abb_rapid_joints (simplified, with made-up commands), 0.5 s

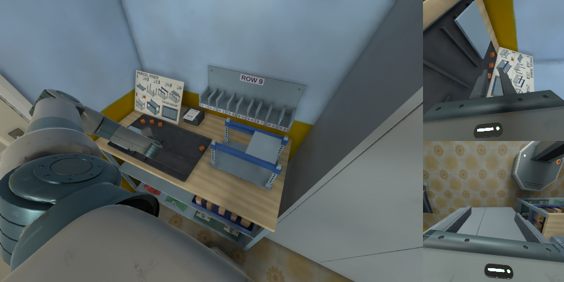R joints -4 104 -20 130 85 -62 39, 360 -495 1042, 0 0 -100, 0 100 0, 128. L joints 54 76 -111 104 -5 -82 53, 449 732 906, 44 81 -39, 17 35 92, 32. Torso joints 853. Base. Head 34 49. Camera 118 44 1575, 54 37 -75, 56 -83 0
T_ROB_R: MoveAbsJ [-4.2,104.2,-20.1,130.1,85.5,-62.3,39.2], v10, fine, tool0;
T_ROB_R: g_MoveTo 128.0;
T_ROB_L: MoveAbsJ [53.6,75.7,-111.4,103.8,-5.2,-82.5,52.9], v10, fine, tool0;
T_ROB_L: g_MoveTo 32.2;
Set_torso [852.5];
Set_base [0.0,0.0,0.0];
Set_head [34.4,48.7];

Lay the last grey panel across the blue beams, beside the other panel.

T_ROB_R: MoveAbsJ [-4.1,104.3,-20.2,130.1,85.6,-62.3,39.2], v10, fine, tool0;
T_ROB_L: MoveAbsJ [53.5,70.4,-108.7,91.1,17.2,-85.9,57.5], v150, fine, tool0;
Set_torso [851.7];
Set_head [34.3,48.7];
